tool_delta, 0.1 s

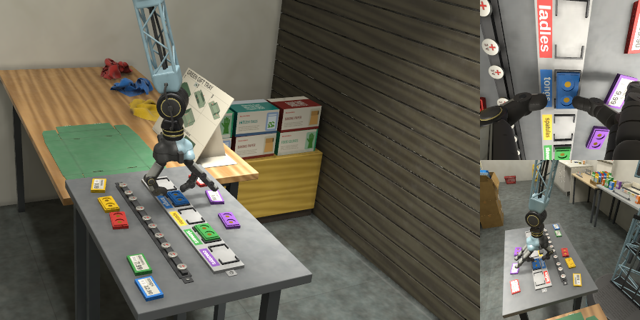R -119 806 1598, 6 100 2, 89 -6 45, 40, tips 0 -33 158, 30 118 163, 0 30 160, -30 118 163. Camera 846, 4 39 92, 100 -10 0

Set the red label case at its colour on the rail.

R485457493501500504501t500500500i500506495m500501500r500506495
